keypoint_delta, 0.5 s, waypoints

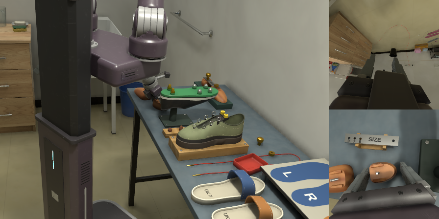R 52 740 1546, 41 87 28, 56 1 -83, 87. L -548 657 1644, -64 76 13, -22 -2 -98, 50. Base. Camera 1563, 4 44 89, 100 -10 0

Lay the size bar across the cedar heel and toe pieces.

R512376502499500501499500501 L645499491499499500499499500 B500500500
